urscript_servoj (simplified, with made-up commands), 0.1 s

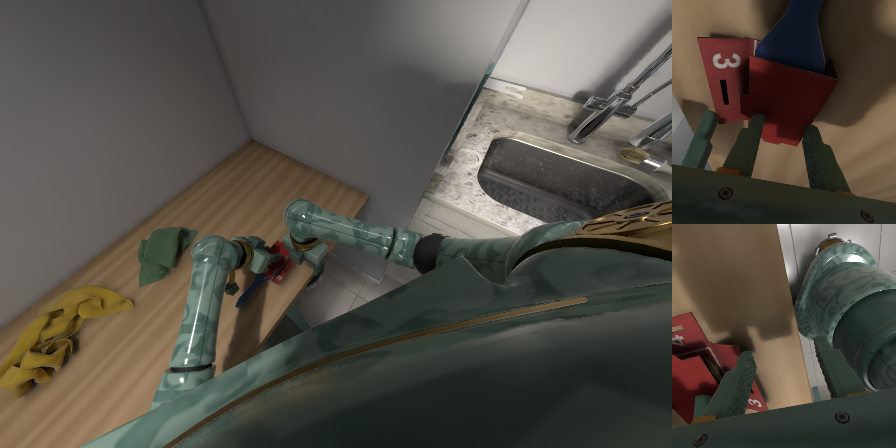R joints 26 13 -50 92 74 -118 -31, 352 -57 29, -10 10 -99, -85 -53 3, 57. L joints 12 1 -24 92 49 -89 -8, 428 26 38, 25 -44 -86, 84 54 -3, 38. Torso joints 442. Base. Head -25 58. Camera 96 -30 645, 48 -22 -85, -42 -91 0
right: servoj([0.4549, 0.2290, -0.8771, 1.6064, 1.2967, -2.0666, -0.5471])
right: rq_move(123)
left: servoj([0.2018, 0.0191, -0.4176, 1.6061, 0.8508, -1.5469, -0.1357])
left: rq_move(166)
set_torso([0.442])
set_base([0.000, 0.000, 0.0000])
set_head([-0.4367, 1.0127])

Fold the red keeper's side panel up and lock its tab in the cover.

right: servoj([0.4426, 0.2414, -0.8774, 1.6272, 1.2913, -2.0572, -0.5504])
right: rq_move(121)
left: servoj([0.2046, 0.0166, -0.4179, 1.5857, 0.8576, -1.5442, -0.1404])
left: rq_move(167)
